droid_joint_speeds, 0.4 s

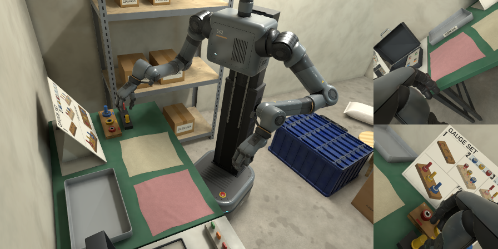R joints -10 26 -5 120 8 -69 27, 503 -340 117, 6 0 -100, 98 -20 6, 28, tips 17 24 124, 25 69 124, 6 69 124, -13 40 66. L joints -19 50 -7 131 32 -60 20, 449 309 130, 1 0 -100, -98 21 -1, 56, tips 17 -11 124, 27 -82 125, 6 -83 125, -13 -40 67. Torso joints 741. Base. Camera 1216 589 915, -63 -47 -62, -63 77 5

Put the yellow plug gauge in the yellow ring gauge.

[-0.05, -0.05, -0.05, -0.18, -0.08, 0.22, 0.00, 0.71, 0.000, 0.000, 0.000, 0.000, 0.000, 0.000, 0.000, 0.000, 0.000, 0.000, 0.000, 0.000, 0.00, 0.00, 0.00, 0.00, 0.00, 0.00, 0.00, 0.42, 0.000, 0.000, 0.000, 0.000, 0.000, 0.000, 0.000, 0.000, 0.000, 0.000, 0.000, 0.000, 0.000, 0.000, 0.000, 0.000]
